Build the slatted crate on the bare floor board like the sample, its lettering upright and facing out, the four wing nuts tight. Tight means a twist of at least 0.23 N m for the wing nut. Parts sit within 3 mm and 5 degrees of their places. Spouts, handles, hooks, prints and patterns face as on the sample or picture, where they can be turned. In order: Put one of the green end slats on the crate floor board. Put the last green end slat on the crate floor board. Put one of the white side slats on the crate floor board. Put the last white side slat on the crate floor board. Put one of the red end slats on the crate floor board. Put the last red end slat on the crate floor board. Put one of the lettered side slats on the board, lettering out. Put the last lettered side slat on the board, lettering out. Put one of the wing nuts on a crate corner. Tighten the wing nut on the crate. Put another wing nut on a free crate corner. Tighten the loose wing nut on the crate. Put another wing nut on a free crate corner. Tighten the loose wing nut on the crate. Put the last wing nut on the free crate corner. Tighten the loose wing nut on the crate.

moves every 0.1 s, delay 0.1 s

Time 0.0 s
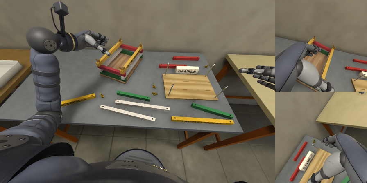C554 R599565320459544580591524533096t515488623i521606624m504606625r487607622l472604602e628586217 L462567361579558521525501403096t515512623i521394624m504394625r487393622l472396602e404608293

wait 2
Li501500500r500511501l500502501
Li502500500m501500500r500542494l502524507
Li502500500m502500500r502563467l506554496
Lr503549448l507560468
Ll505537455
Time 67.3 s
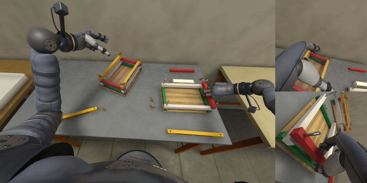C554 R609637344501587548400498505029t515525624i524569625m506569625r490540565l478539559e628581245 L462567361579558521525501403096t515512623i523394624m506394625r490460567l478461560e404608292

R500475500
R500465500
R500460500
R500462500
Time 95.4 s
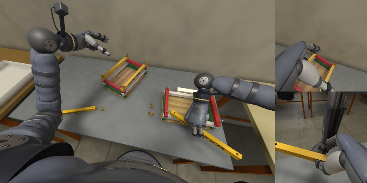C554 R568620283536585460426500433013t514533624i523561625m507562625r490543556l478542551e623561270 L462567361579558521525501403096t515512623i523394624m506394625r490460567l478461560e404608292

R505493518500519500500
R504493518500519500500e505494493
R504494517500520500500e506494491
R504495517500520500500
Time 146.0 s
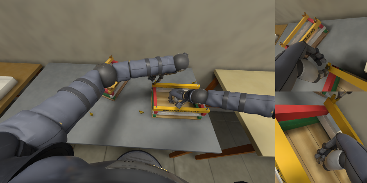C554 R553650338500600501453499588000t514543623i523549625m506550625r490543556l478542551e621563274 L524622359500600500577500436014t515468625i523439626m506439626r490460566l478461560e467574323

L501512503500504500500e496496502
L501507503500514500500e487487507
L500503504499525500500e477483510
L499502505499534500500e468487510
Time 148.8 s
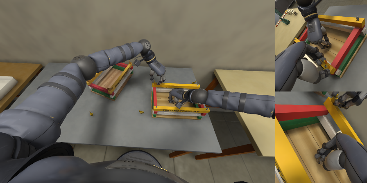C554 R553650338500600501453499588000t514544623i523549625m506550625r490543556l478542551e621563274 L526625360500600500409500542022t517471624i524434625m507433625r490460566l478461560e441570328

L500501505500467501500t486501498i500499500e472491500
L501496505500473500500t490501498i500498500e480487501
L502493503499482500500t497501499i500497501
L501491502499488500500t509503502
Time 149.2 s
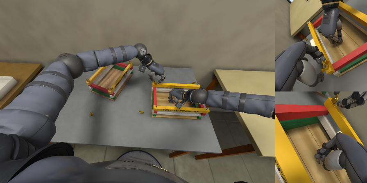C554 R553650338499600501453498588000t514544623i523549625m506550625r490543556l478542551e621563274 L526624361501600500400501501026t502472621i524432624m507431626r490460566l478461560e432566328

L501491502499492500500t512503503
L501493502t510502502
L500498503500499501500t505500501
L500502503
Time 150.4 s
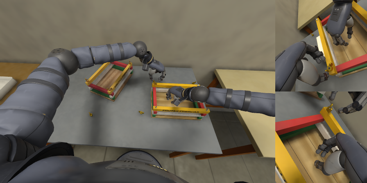C554 R546639335500600501463499593025t515527624i524567626m506567625r490541563l478539557e620561274 L525620360500600499400500492030t515475624i524431625m507431626r490460566l478461560e429563327

R460469490499519499500t500497500i500503499m500502500 L491496503501497493500
R460473489499519499500r500500502 L489494503501495489500
R461478488500519500500t500497500i500503500l501500501 L486491503501494486500
R461482487500519500500r500499501e458503535 L484489502502494485500
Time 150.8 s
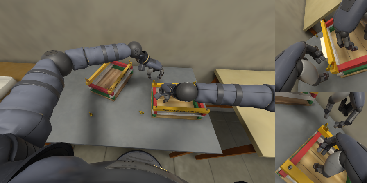C554 R530625330500600501490499599031t515524624i524570625m506570625r490541565l478539559e608561287 L522617361513599501402513486030t515475624i524431625m507431626r490460566l478461560e419566324

R461489487499519499500e452504535 L483490502503494484500
R461497488499519499500e446508532 L483490503504493484500
R463513489499519500500 L483491503504493484500
R466527490500518500500 L484490503504493485500
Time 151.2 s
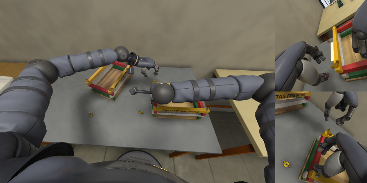C554 R513622325500600500518500598032t515523624i524570625m506570625r490540566l479539559e587565300 L516612363535593508409536478030t515475624i524431625m507431626r490460566l478461560e406571317

R476538492500513500500 L486491502504494486500
R486542495500507500500e476527500 L488492501503495488500
R495536498500503500500e488518498 L492495501503496491500
R499524499 L495497501502497494500
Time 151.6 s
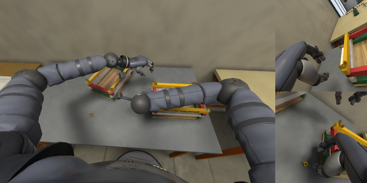C554 R504638322500600499534500594032t515523624i524570625m506570625r490540566l479539559e575577302 L511609364551584517420554473030t515475624i524431625m507431626r490460566l478461560e398575311

R500512500
R500504500 L500500500500500499500
hold
hold
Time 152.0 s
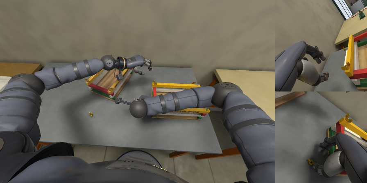C554 R504642322500600500534500594032t515523624i524570625m506570625r490540566l479539559e574578301 L510608364554582519423557472030t515475624i524431625m507431626r490460566l478461560e397577310

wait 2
L500499499
L500498497
L500498496
hold
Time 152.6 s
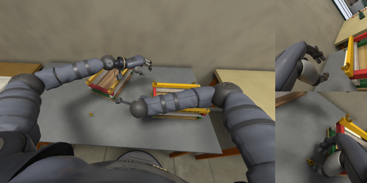C554 R504642322500600499534500594032t515523624i524570625m506570625r490540566l479539559e574578301 L510607363554582519423557472030t515475624i524431625m507431626r490460566l478461560e396576310

hold
hold
R499507497
R498514494
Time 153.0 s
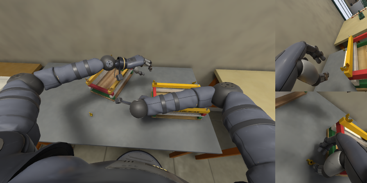C554 R504643321500600499534500594032t515523624i524570625m506570625r490540566l479539559e574579301 L510607363554582519423557472030t515475624i524431625m507431626r490460566l478461560e396576310

R498519493
R498521495
R499519497
R500516499e497506498
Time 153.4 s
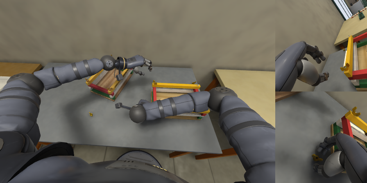C554 R503652319500600499534501594032t515523624i524570625m506570625r490540566l479539559e573584299 L510607363554582519423557472030t515475624i524431625m507431626r490460566l478461560e396576310

R500509500e498502500
Re499500500 Le500497501
Rt501505500i500496500m500496500
hold
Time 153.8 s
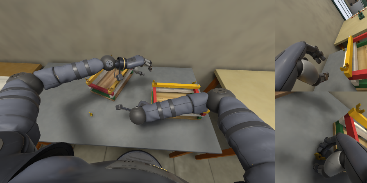C554 R503654320500600500534500594031t515523624i524570625m506569625r490540566l479539559e572584299 L510607363554582519423557472030t515475624i524431625m507431626r490460566l478461560e396575310

R500503499500501500500m500495500
Rt501505500i500496500m500495500
Rt501505500i500496500m500495500
Rt501505500i500496500m500495500
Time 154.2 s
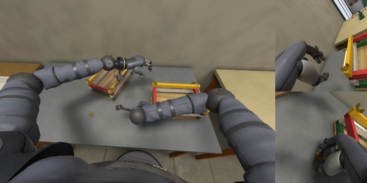C554 R503653319499600500535500594022t514526625i524564625m506563625r490540566l479539559e572585299 L510607363554582519423557472030t515475624i524431625m507431626r490460566l478461560e396575310

Rt501506500i500496500m500495500
Rt501507500i500496500m500495500
Rt501507499i500495500
Rt501509499i500496500
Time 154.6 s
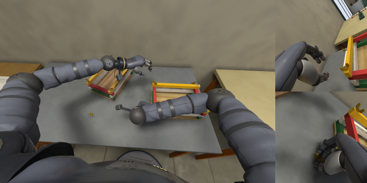C554 R503653319499600499534501594015t514528625i524559625m506557625r490540566l479539559e572585300 L510607363554582519423557472030t515475624i524431625m507431626r490460566l478461560e396575311

Rt501509499i500497500
hold
R502503501t501505499m500499500 L500500501
Rt502508498i499496499m500497499r500501498l500500498
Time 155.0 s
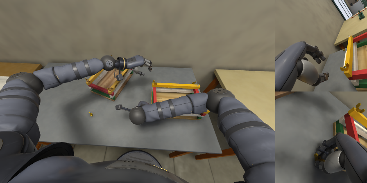C554 R503653319499600500535501594009t514532625i524557626m506556625r490540566l479539559e572585299 L510607363554582519423557472030t515475624i524431625m507431626r490460566l478461560e396575310

Ri499496498r500500497
Rt501509497i499494498m500496498r500500497l501500497
Rr500500497
Rm500497499r500500497l501501498
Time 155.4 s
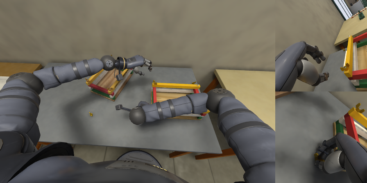C554 R503653319499600500535500594008t514533624i524556625m506555625r490540562l479539556e572585299 L510607363554582519423557472030t515475624i524431625m507431626r490460566l478461560e396575310

Rt501509498r500500497l500500498
R501499501
R501493501i499496499r500501498l500500498
R503480501
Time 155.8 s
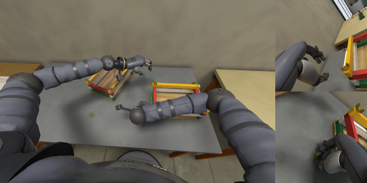C554 R503652319500600500535500594007t514533625i524557626m506555625r490540560l479539554e572584299 L510607363554582519423557472030t515475624i524431625m507431626r490460566l478461560e396575310

R506465502e509482505
R512457505500499500500t501508498i499494498r499501499l500501499e516473506
R521455508500498500500e525470502
R530458512500498500500e532469497
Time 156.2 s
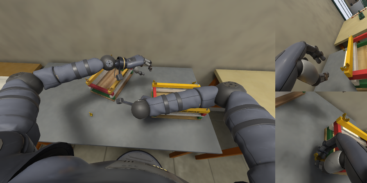C554 R508636321500600500534500594007t514533625i524556626m506555625r490541558l479540553e580574301 L510607363554582519423557472030t515475624i524431625m507431626r490460566l478461560e396575310

R536463514500498500500
R541469516500498500500 L503500498500501501500t500496500i500505500m500506500
R544473517500498500500 L507499496499503502500
R546478518500498499500 L516503491499506505500t500496500i500505500m500506500
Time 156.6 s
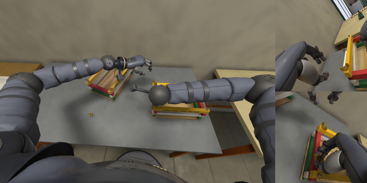C554 R525622328500600500531500595007t514533625i524556626m506555625r490541558l478540553e597563295 L511607362553583517422556473023t515473624i524434625m507435626r490460566l478461560e397575311

R547482519500497499500e540481473 L527510485498509509500t500496500i500505500m500506500
R548485520500497500500e538482470 L535518481497512511500i500505500m500506500
R550487520500497500500e535485468 L539523478497513512500t500497500i500505500m500506499
R550490520500498500500e531489468 L540527477498514513500t500497500i500505500m500506499
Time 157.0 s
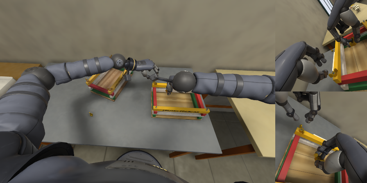C554 R545615336500600500527500596007t514533625i524556626m506555625r490541558l478540553e613556282 L524614354542590506411543485012t515469624i524440625m507442625r490460566l478461560e409574318

R550492520500498500500e526492469 L540528477499514514500t500496500i500505500m500505500
R550493520500497500500e523493470 L540529476500514514500t500496500i500505500m500505500
R550496519500497500500e519496472 L541530476501514513500t500496500i500506500m500504500e555500512
R550500520501498500500e515498476 L541532476501514513500t500496500i500505500
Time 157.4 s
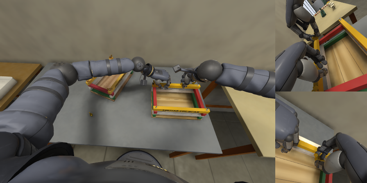C554 R567612345500600499523500597007t514533625i524556626m506555625r490541558l478540553e624552270 L541627344524597499403524505001t515464624i524446626m507449625r490460566l478461560e431574325

R551502520501498500500 L541532476502514513500t500496500
R548506519500497500500 L538534476502513513500t500496500
R544509517 L535532479503512511500t499496500
R533513513501498499500 L527529483503509508500t500499500m500501500
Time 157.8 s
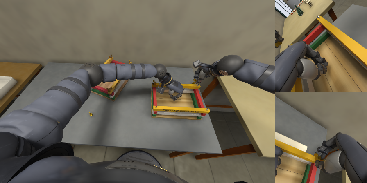C554 R587614353500600500520500598007t514533625i524556626m506555625r490541558l478540553e627553263 L556641335505600498403505524000t515460625i524449626m507450625r490460566l478461560e456578323

R519513508 L516523490502506505500t500494498i499503499m499503499r500500499l501500499
R508510503 L506517496t501489496i498506497m499505497r500500497l501500497
R501504501500500500500 L501513499e505512493
L498511500500500500500t500497499i500501499m500501499r500500497l501500497e501512494
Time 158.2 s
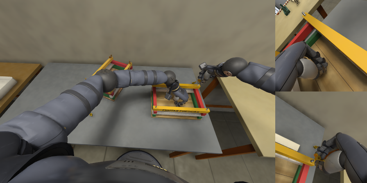C554 R593619355501600500518500598007t514533625i524556626m506555625r490541558l478540553e628555262 L561650332500600500404500530000t515458624i523451625m506451624r490460564l479461557e465582320

L497511500r500500497l500500498
L497514500t501496498i499503499m500502499
R501501501 L496517501t501491497i498505499m500505498r500499498l500499498
L496518501t501488496i498506498m500506497r500499498
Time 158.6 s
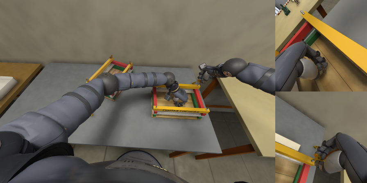C554 R593619355501600501518499598007t514533625i524556626m506555625r490541558l478540553e628555263 L561650333501600500405501530000t515458623i523451625m506451625r490460561l479460555e466584320

Lr500499497l500499498
Ll500499498
Lr499499498l500499498
hold
hold
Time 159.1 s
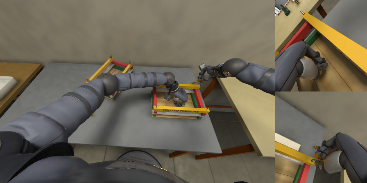C554 R593619356501600501518499598007t514533625i524556626m506555625r490541558l478540553e628555263 L561650333501600500405501530000t515458624i523451625m507451625r490458557l478459552e466584320

Lr500499499l500499499
R502502504
R503503505
hold
R502502503
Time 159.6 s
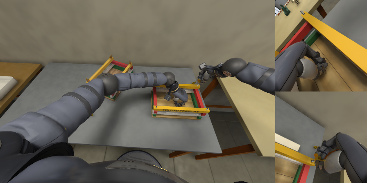C554 R593619356501600501518499598007t514533625i524556626m506555625r490541558l478540553e628555263 L561650333501600500405501530000t515458624i523451625m507451625r490457556l478458551e466584320

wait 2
R502506502
R501510501
R501512501
R501512502
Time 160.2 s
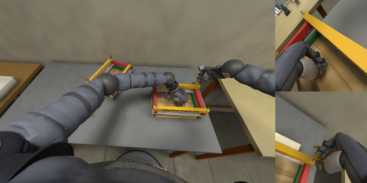C554 R593621356501600501518499598007t514533625i524556626m506555625r490541558l478540553e628556263 L561650333501600500405501530000t515458624i523451625m507451625r490457556l478458551e466584320

R502511502
R502508502
hold
R501503502
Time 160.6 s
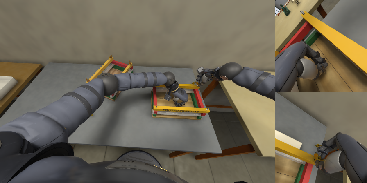C554 R593624356501600500518499598007t514533625i524556626m506555625r490541558l478540553e628558263 L561650333501600500405501530000t515458624i523451625m507451625r490457556l478458551e466584320

hold
hold
R502503503t501509497i498493497m500496498r500501499l500501499
R502505503t501511497i498492497m500495498
R502506503t501512497r500501498
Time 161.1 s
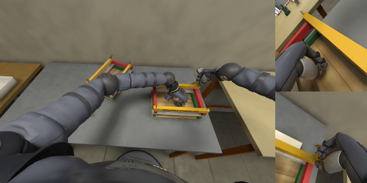C554 R593624356501600501518499598007t514533625i524556625m506555625r490542558l478541552e628558264 L561650333501600500405501530000t515458624i523451625m507451625r490457556l478458551e466584320

R501506502t501510497i498494498m500496498r500501499
Rt500504499i499498499m500499499r500500501
Rt500499500i500501500m500501500
Rt500498500i500502500m500503500
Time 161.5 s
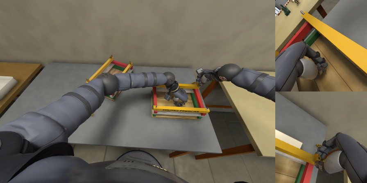C554 R593625356501600501518499598009t514532625i524556625m507555625r490542558l478541552e628558264 L561650333501600500405501530000t515458624i523451625m507451625r490457556l478458551e466584320

Rt500497500i500503500m500504500
Rt500496500i500504500m500505500
Rt501491500i500513500m500513501r500498503l501498503
Rt501494499i500511500r500498504
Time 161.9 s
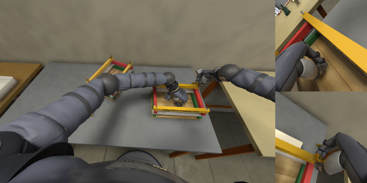C554 R593626356501600501518499598021t514527625i524563625m507563625r490542559l478541552e628558264 L561650333501600500405501530000t515458624i523451625m507451625r490457556l478458551e466584320

Rt501497500m500508500r500499503l500499506
Rr500500502l500499504
R502502503r500500502l500500504
R501499508499500501500r500500502
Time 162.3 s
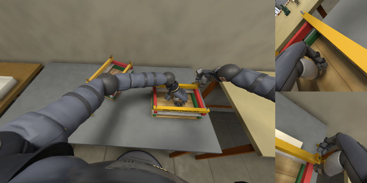C554 R593626356501600501518499598032t515523625i524570625m507570625r490541563l478539558e628558264 L561650333501600500405501530000t515458624i523451625m507451625r490457556l478458551e466584320

R499496512r500500502
R497497513r500500502
R496501511r500500502
R496502511
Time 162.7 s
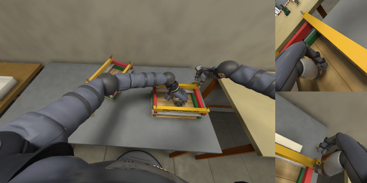C554 R591624360500600500518500598033t515522625i524570625m507570625r490540565l478539559e626558267 L561650333501600500405501530000t515458624i523451625m507451625r490457556l478458551e466584320

R498502512t500502499
R501502513e496497507
R504503513t500504499
R507502512
